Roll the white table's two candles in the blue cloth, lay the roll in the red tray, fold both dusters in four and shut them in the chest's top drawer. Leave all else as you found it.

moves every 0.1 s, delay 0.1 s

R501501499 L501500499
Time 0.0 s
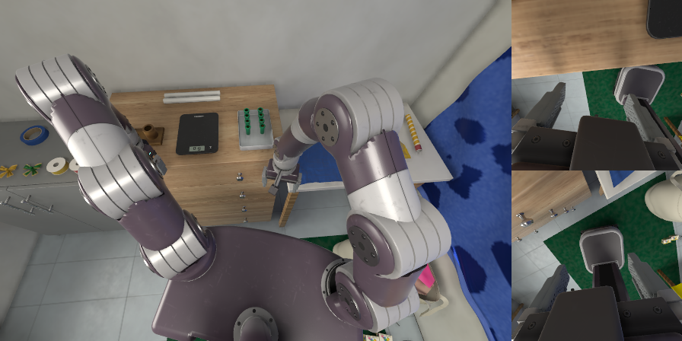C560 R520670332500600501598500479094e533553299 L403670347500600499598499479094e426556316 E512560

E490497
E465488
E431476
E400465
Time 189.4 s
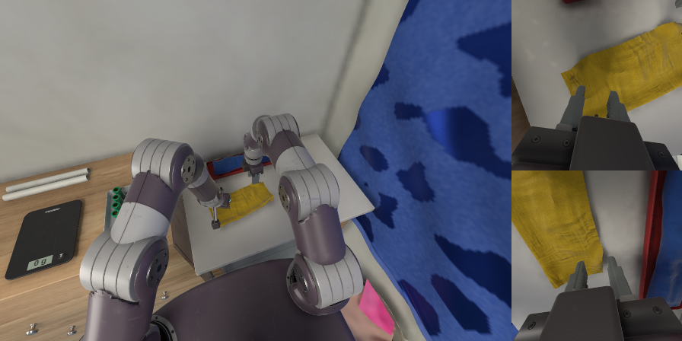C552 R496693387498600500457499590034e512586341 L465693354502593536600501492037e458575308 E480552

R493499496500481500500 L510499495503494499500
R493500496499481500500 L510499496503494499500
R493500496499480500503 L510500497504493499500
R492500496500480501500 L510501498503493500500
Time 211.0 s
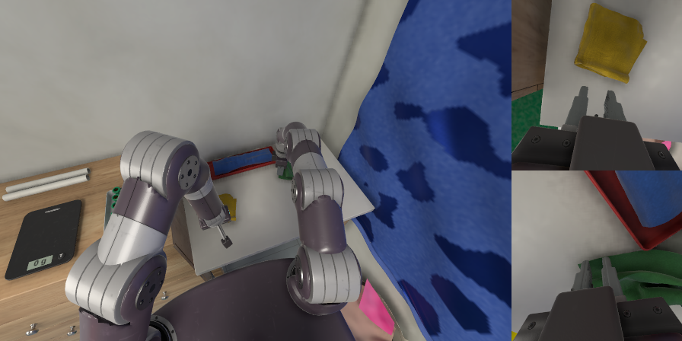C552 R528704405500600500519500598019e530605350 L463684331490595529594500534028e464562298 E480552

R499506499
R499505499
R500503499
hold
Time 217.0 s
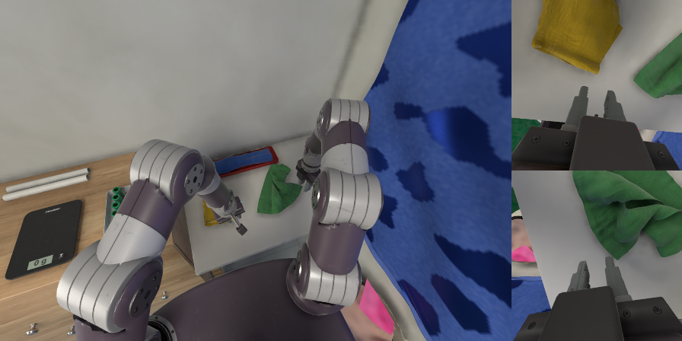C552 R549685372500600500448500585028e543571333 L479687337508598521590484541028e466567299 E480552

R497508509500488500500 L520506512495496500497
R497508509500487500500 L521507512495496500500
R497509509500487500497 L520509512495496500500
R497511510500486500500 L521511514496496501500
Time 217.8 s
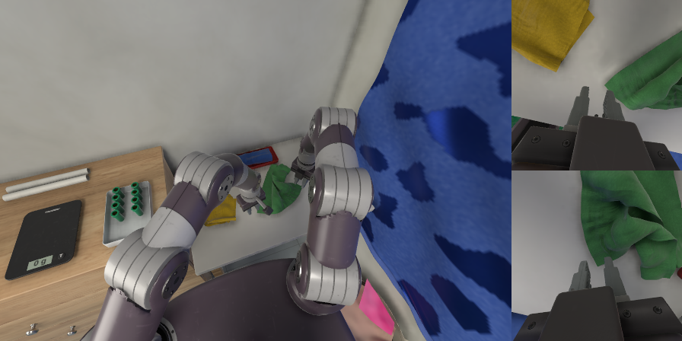C552 R547694381500600500418500557025e541582340 L497695350503600506584494554025e477586307 E480552

R496515507500488500500 L516515511497496501500
R496516506501488500500 L515515510497496501500
R496515505501490500500 L513514509498496500500
R497509503500494500500 L507509504499498500500
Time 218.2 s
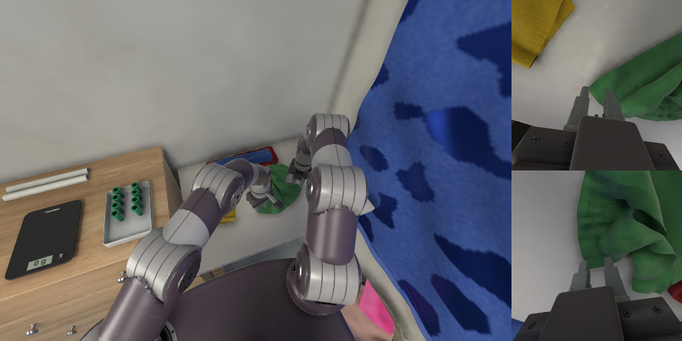C552 R545700385500600500409500541025e540589343 L504701355500600501580499560025e480598309 E480552

hold
R500500499501500500500 L500500499
hold
hold
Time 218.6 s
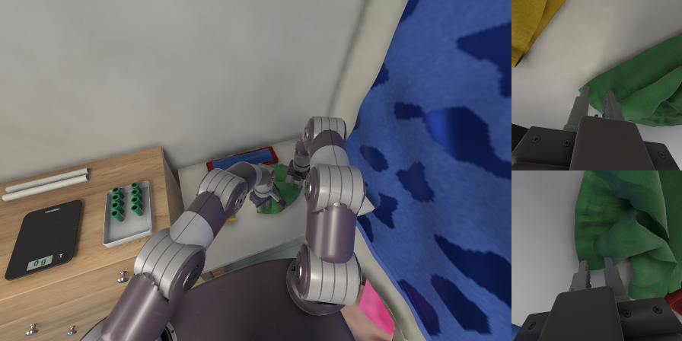C552 R545702386500600500407500538025e540589344 L506702356500600500579500561025e481599309 E480552

R501507498 L498508498
R502512498 L498514498
R501511498 L498513498
R500507499 L499507499
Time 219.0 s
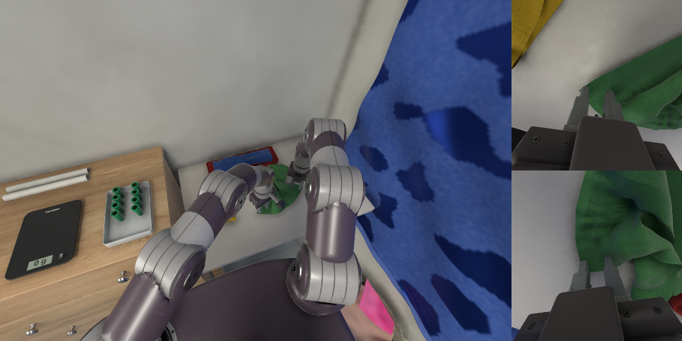C552 R546705385500600500407500538025e541592344 L505706355500600500580500561025e481602310 E480552

R500505498 L500505499
R500504499 L500505499
R499503499
hold
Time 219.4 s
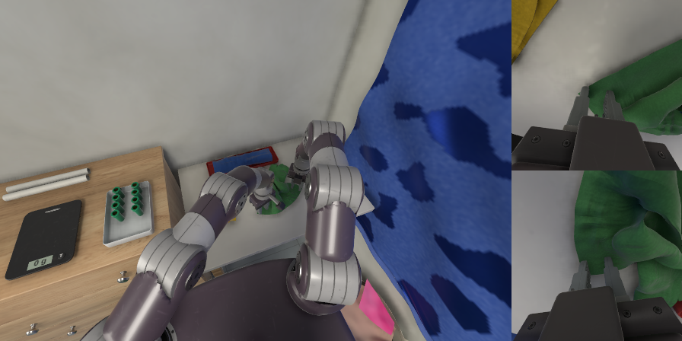C552 R546706386500600500407500538025e541593345 L505707356500600500580499561025e481603310 E480552

hold
R499503499500500500495 L499504498500500500496
hold
hold
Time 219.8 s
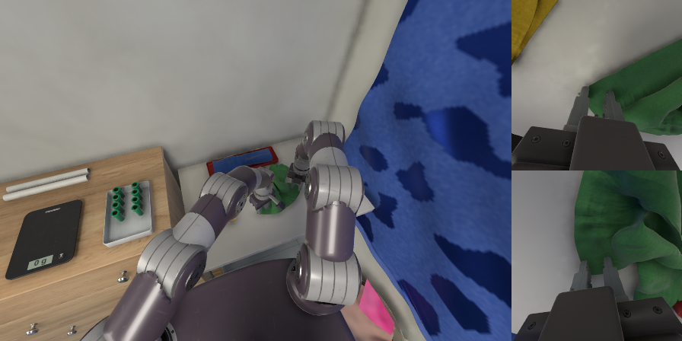C552 R546706386500600501407500538020e541593345 L505707356500600500580500561025e481604310 E480552

L500504499
R500503499500500500496 L500504499500500499495
hold
hold
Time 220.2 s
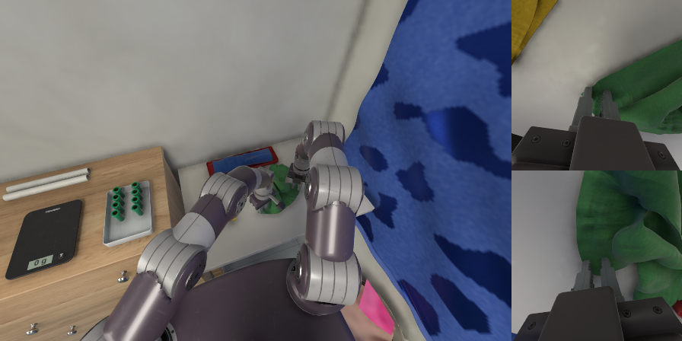C552 R546706386500600501407500538016e541593345 L505707356501600500580499561017e481604310 E480552

hold
R500503499499500500495 L499504499500500500496
hold
hold
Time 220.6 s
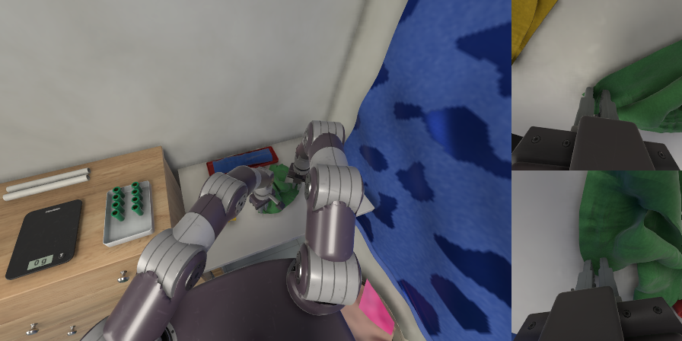C552 R546706386500600500407500538012e541594345 L505707356501600500580499561013e481604310 E480552

hold
R499503498500500500497 L499504499500500500496
hold
hold
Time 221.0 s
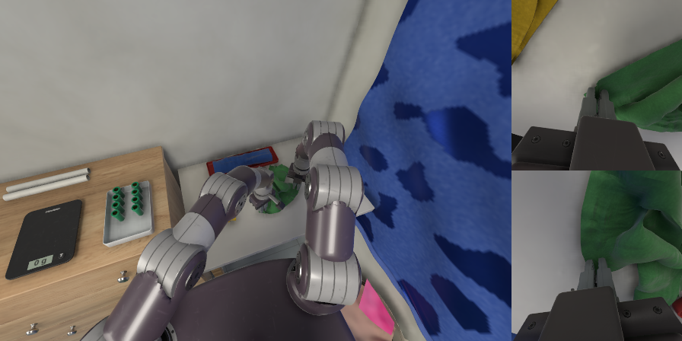C552 R546706386500600500407500538007e541593345 L505707356501600500580500560008e481604310 E480552

hold
R500503498500500500497 L500504499501499500497
hold
R499503499500500500507 L499504498500500500505
hold
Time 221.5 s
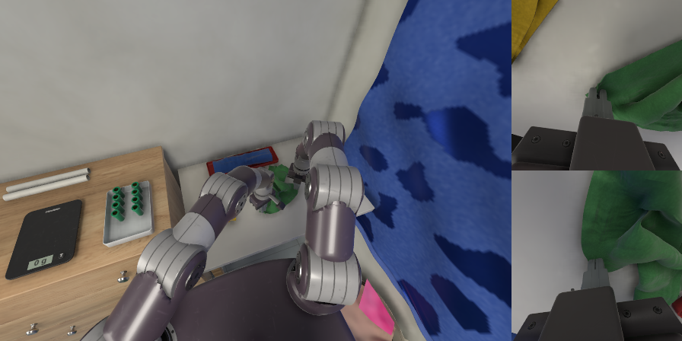C552 R546706386500600501407500538000e541593345 L505707356501600501579499561003e481604310 E480552

hold
R500503498
hold
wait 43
R500503498499500500495 L499504498500500500495
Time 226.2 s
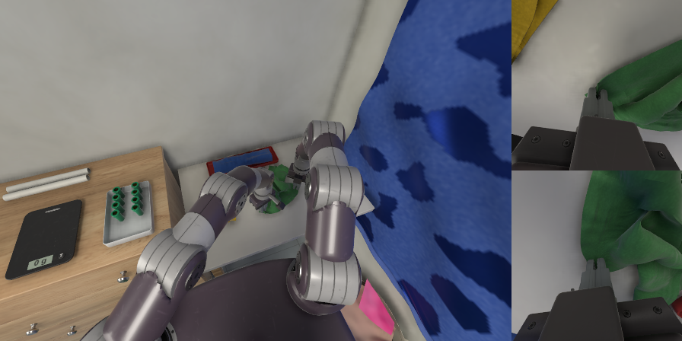C552 R546706386500600501407500538004e541593345 L505707356501600501579499561005e481603310 E480552

hold
hold
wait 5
R500499498
R499495499500500500517
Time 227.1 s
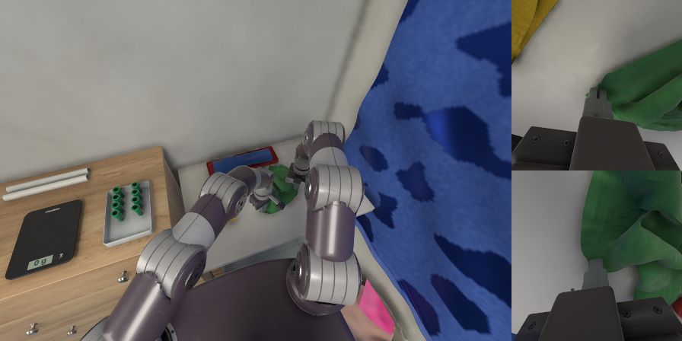C552 R546706385500600500407500538000e541593345 L505707356501600501579499561002e481603310 E480552

R497493500
R495493501500500500527
R494493501
R495494502
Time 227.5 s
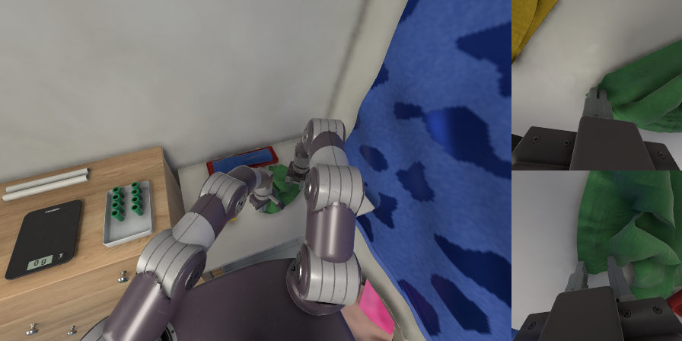C552 R544703386500600500407500538033e540591344 L505707356501600501579499561002e481603310 E480552

R496496500
hold
hold
R500501500
hold
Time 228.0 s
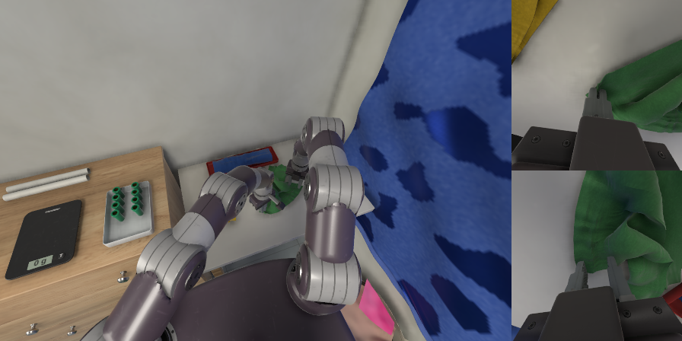C552 R543702386500600500407500538033e539590344 L505707356501600501579499561002e481603310 E480552

hold
R502506495500495500500
R504511492500491500500
R503510494500493500500
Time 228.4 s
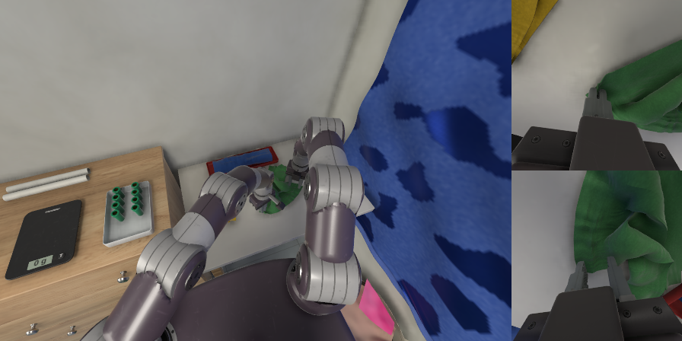C552 R544704385500600500406500533033e540591344 L505707356501600501579499561002e481603310 E480552

R501507498
R500505499
R500505499
hold
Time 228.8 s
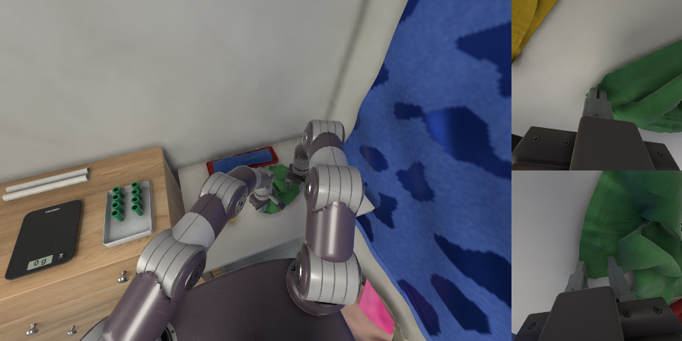C552 R545706385500600500404500529033e540593345 L505707356501600501579499561002e481603310 E480552

hold
R499502499500500500497
hold
hold
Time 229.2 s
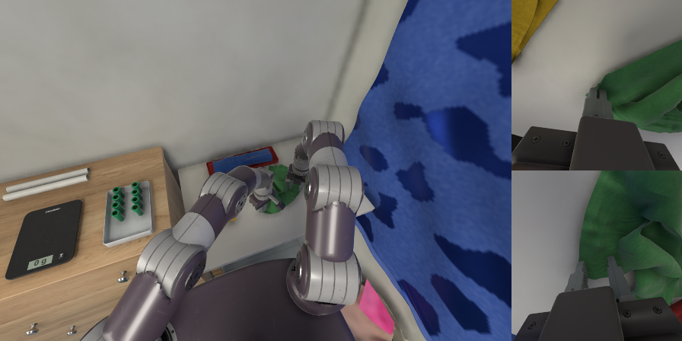C552 R545706385500600500404500529030e540593345 L505707356501600501579499561002e481603310 E480552

hold
R500502499500501500496
hold
R500502498500500500500
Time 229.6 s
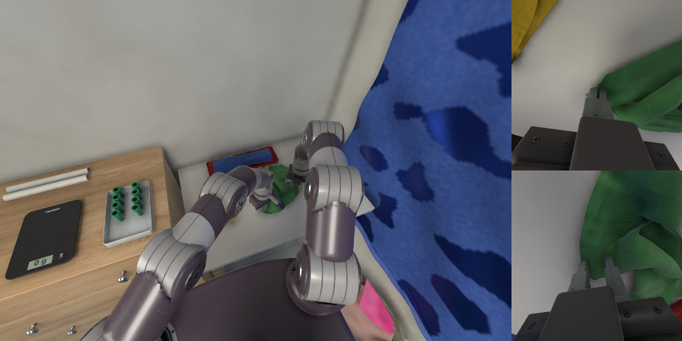C552 R545706385500600500405500530026e540593345 L505707356501600501579499561002e481603310 E480552

R499502498500500500496
hold
hold
hold
R500502499500500500496
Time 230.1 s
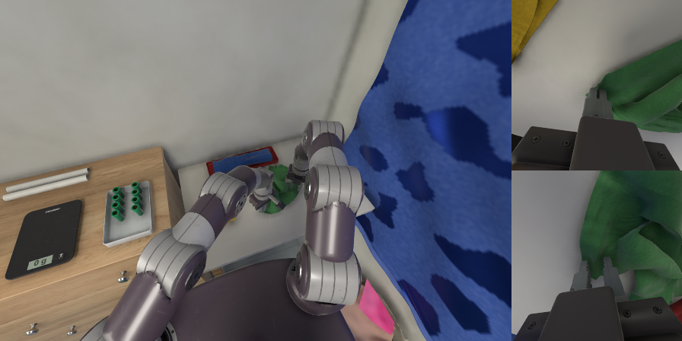C552 R545706385500600500405500530023e540593345 L505707356501600501579499561002e481603310 E480552

hold
hold
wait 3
R499502498500500500495
hold
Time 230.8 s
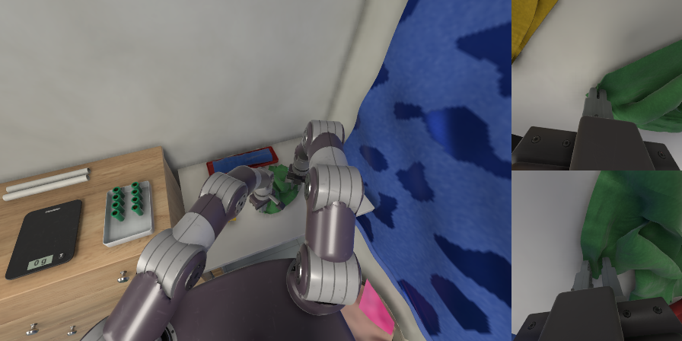C552 R545706385500600500405500530019e540593345 L505707356501600501579499561002e481603310 E480552

hold
hold
R500502499499500500496
hold
R499502499500500500500
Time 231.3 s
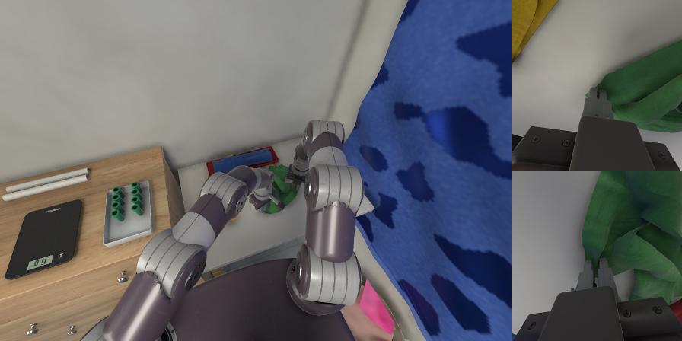C552 R545706385500600500404500530010e540593345 L505707356501600501579499561002e481603310 E480552

hold
R500502498500500500497
hold
R499503499500500500504
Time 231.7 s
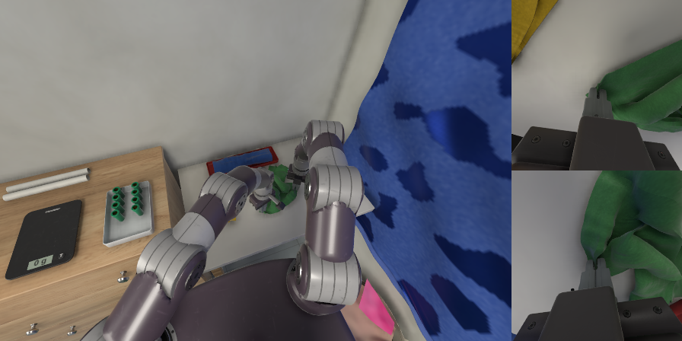C552 R545706385500600500404500530005e540593345 L505707356501600501579499561002e481603310 E480552

hold
R500502498500500500495
hold
hold
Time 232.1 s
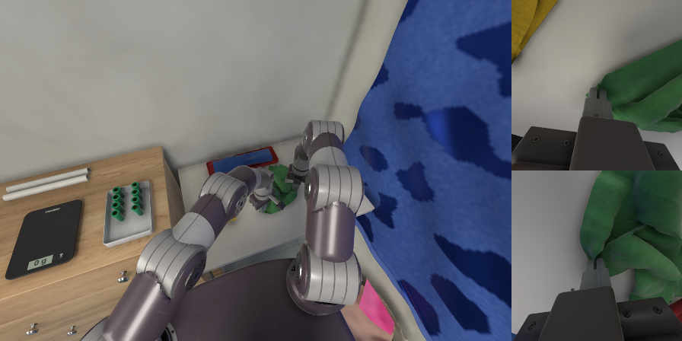C552 R545706385500600501404500530002e540593345 L505707356501600501579499561002e481603310 E480552

hold
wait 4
R500496497499505500500 L499497498
R500490495499509500500 L498489498501499500500
R501486494500511500500 L498483498501498499500
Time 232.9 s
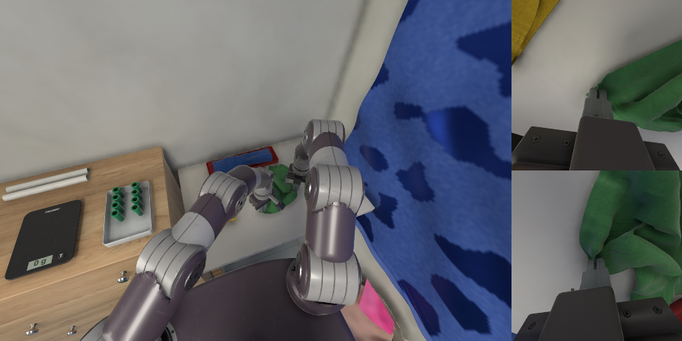C552 R545705384500600500406500534002e540592344 L505706355501600501579499561002e481603310 E480552

R501485492500512500500 L497482498501498499500
R502484492500512500500 L497482498501498499500
R502483492500512499500 L497482498502498499500
R501482490500513499500 L496481498503498499500
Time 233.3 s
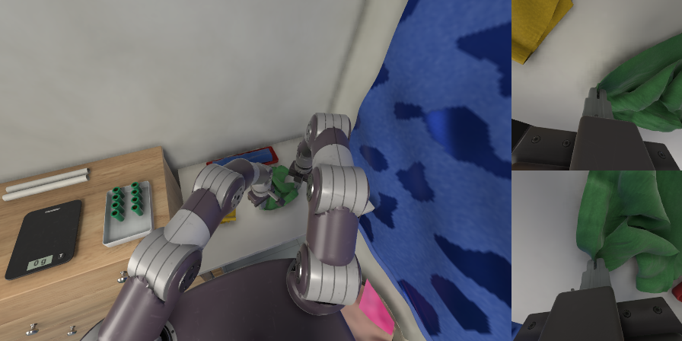C552 R546697381500600501414500552002e541584341 L504697355503600503577496564002e479592308 E480552

R501481488500513500500 L495480498503499499500
R501479485499514500500 L494480497503499498500
R501478484499514500500 L493480496504499498500
R500478483500514500500 L493479496504499498500
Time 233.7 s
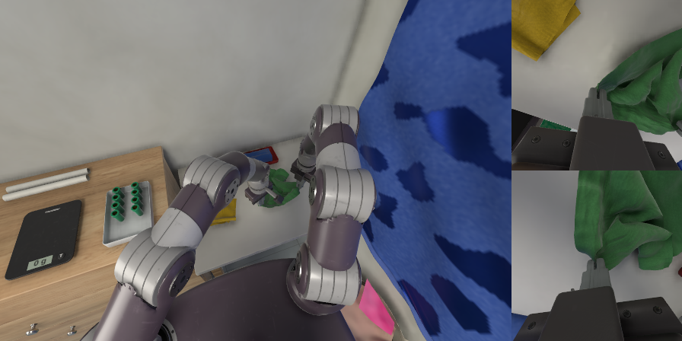C552 R547688376500600500427500568002e541574336 L502688354505599509576490564002e477582305 E480552

R500477481500515500500 L493478495504499498500
R500477480499515500500 L492478495504499498500
R500477481499515500500 L492477496505499498500
R499477481499514500500 L493477495504499498500
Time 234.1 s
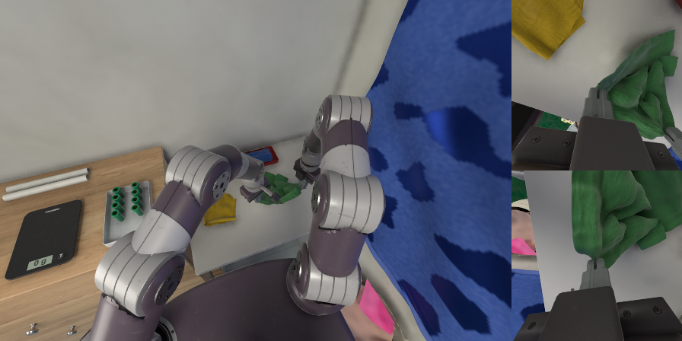C552 R547678368500600501443500582002e541564328 L499679353508598516575484565002e473572301 E480552

R498477480500513500500 L493478494504500498500
R497478479500512500500 L492478494504500499500
R497479480499512500500 L492478493504500499500
R497479480499511500500 L492478493503500499500
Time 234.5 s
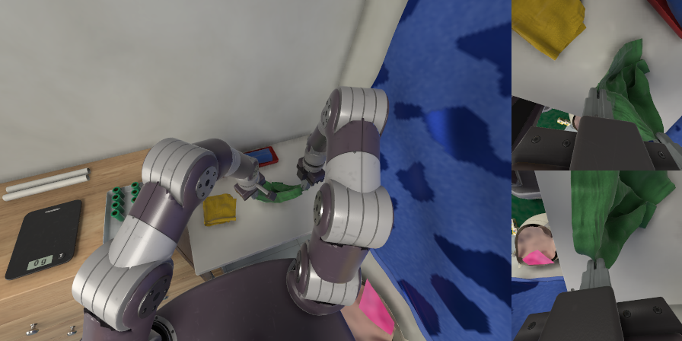C552 R546668360500600501460499591002e540555319 L496669351510597521574478563002e470562295 E480552

R496480480499511500500 L493479493503501498500
R496480481500511500500 L494479493503501498500
R496480482500511500500 L494480494504500499500
R496480483499510500500 L495480494504500499500
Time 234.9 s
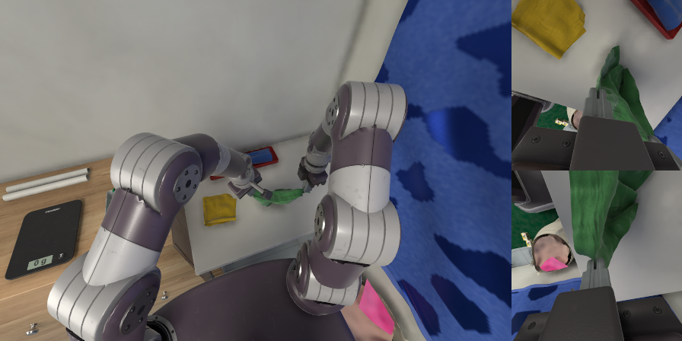C552 R545659352500600501475499597002e538548309 L493659349512596526574473562002e466555289 E480552

R497481485499508500500 L496481494503501499500
R497481487500507500500 L497481495503501499500
R497481487500507500500 L497482495503501499500
R497482487499507500500 L497483494503500499500
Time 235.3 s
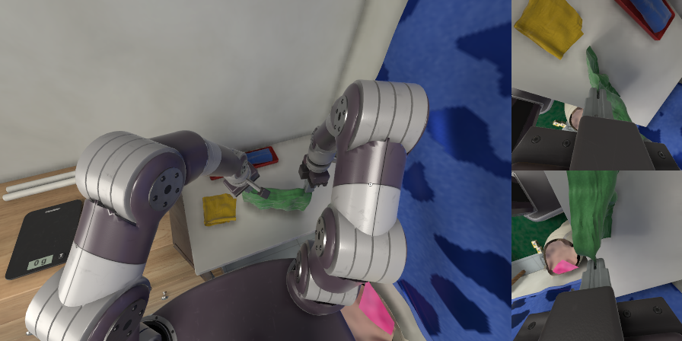C552 R543651347500600501487499599002e537543300 L492651347514594531575470559002e463549283 E480552

R497482488499506500500 L497483495503500499500
R497482489500506500500 L498483495503501499500
R497483491500506500500 L498484495502501499500
R498490493e499493492 L499491496501500499500
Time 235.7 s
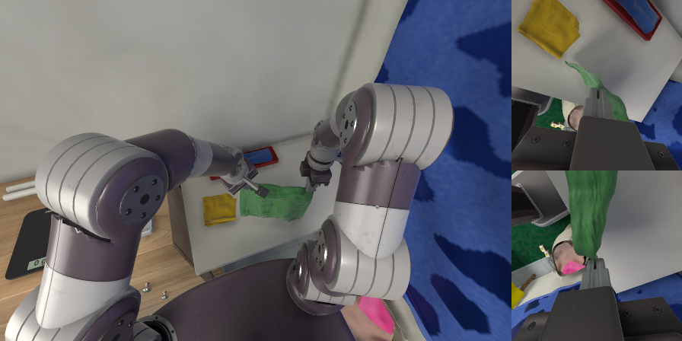C552 R542643342500600501496499600002e535539292 L491643345516593534575466557002e461545278 E480552

R499497497
hold
hold
hold
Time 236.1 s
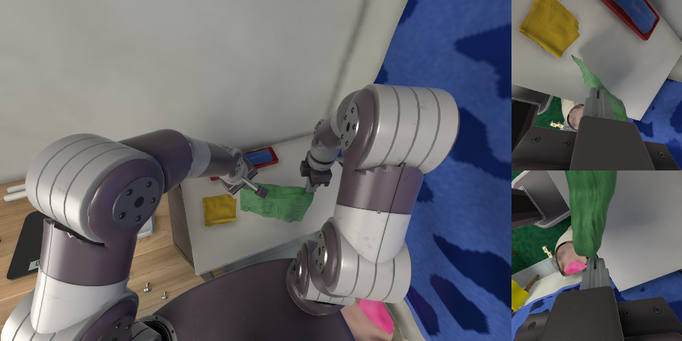C552 R542643342500600500496500600002e535539292 L491644345516593534574466558002e461545277 E480552

hold
hold
L499500499
L499500499
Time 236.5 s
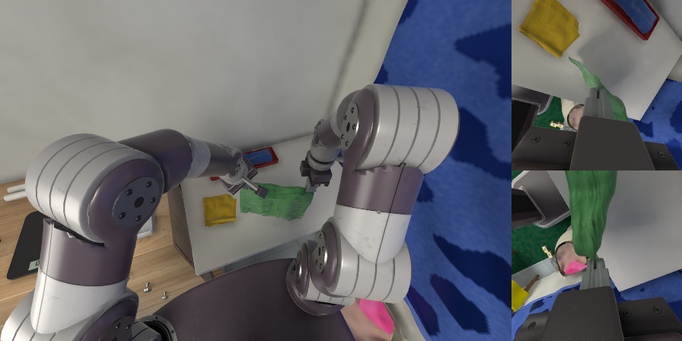C552 R542643342500600500496500600002e535539292 L491644345516593534574466558002e461545278 E480552

hold
hold
hold
hold
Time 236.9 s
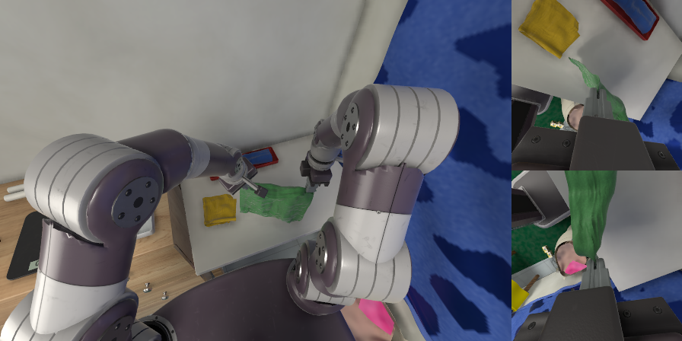C552 R542643342500600500496500600002e535539292 L491643345516593534574466558002e461545277 E480552

hold
hold
hold
hold
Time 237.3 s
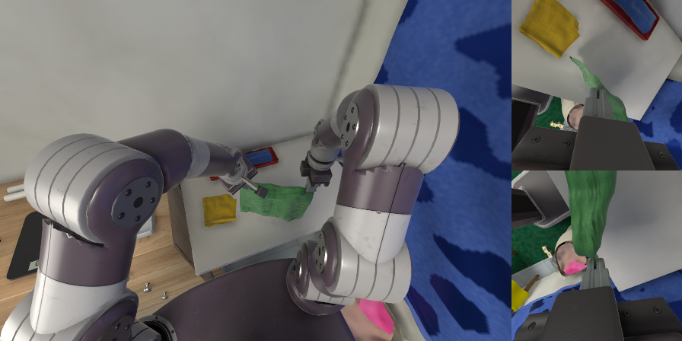C552 R542643342500600500496500600002e535539292 L491643345516593534574466558002e461545277 E480552

hold
hold
hold
hold
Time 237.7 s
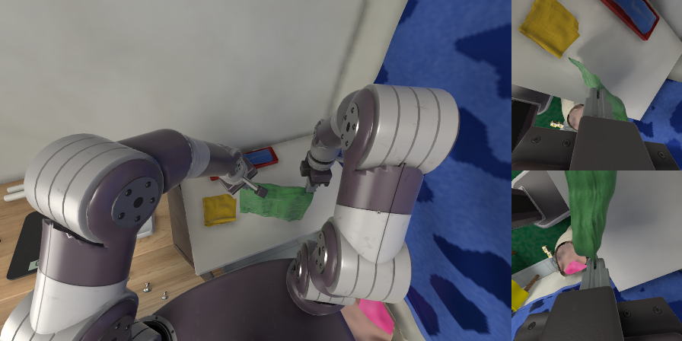C552 R542643342500600500496500600002e535539292 L491643345516593534574466558002e461545277 E480552

hold
hold
hold
hold
